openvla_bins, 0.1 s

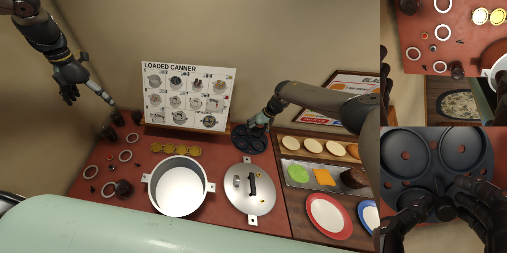R 362 22 833, -14 58 80, -98 -21 -2, 22, tips 0 -19 145, 23 21 147, 0 21 147, -23 21 147. L -354 -96 527, 0 60 80, 99 13 -10, 126, tips 0 76 145, 23 -74 147, 0 -74 147, -23 -74 147. Base. Camera 1587, 0 -60 -80

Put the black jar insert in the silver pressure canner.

128 128 128 128 128 128 0 128 130 127 128 127 128 128 127 128 128 127 128 128 128 128 128 128 128 255 128 128 128 128 128 128 128 128 128 128 128 128 128 128 128
